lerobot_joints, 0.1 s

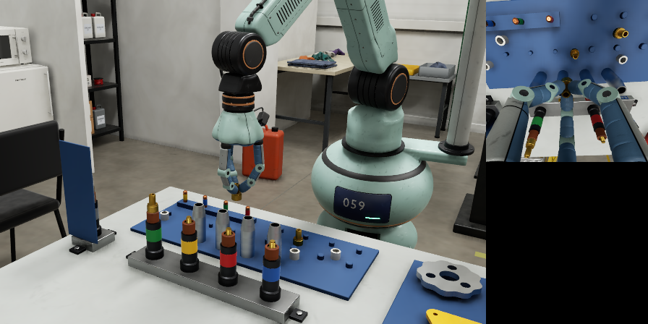R joints 23 24 99 4 50 -74, 450 -193 131, 0 0 -100, 66 75 0, 6, tips 0 -12 146, 9 5 146, -10 6 146. Torso joints 277. Base. Camera 1252 136 469, -88 -35 -32, -37 93 2
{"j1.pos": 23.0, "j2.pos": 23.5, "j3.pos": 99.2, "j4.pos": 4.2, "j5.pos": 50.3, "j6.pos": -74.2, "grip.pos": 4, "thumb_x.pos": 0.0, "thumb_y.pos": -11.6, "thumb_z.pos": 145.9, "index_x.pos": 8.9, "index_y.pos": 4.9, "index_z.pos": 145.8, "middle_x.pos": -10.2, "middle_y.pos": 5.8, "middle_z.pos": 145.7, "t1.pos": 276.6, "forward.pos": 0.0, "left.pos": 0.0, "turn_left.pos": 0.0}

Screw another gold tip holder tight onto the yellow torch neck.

{"j1.pos": 22.2, "j2.pos": 27.8, "j3.pos": 88.8, "j4.pos": 3.7, "j5.pos": 56.5, "j6.pos": -98.8, "grip.pos": 0, "thumb_x.pos": 0.0, "thumb_y.pos": -1.6, "thumb_z.pos": 140.9, "index_x.pos": -3.0, "index_y.pos": -1.9, "index_z.pos": 138.8, "middle_x.pos": 1.4, "middle_y.pos": -1.0, "middle_z.pos": 139.0, "t1.pos": 276.6, "forward.pos": -0.2, "left.pos": 0.1, "turn_left.pos": 0.0}
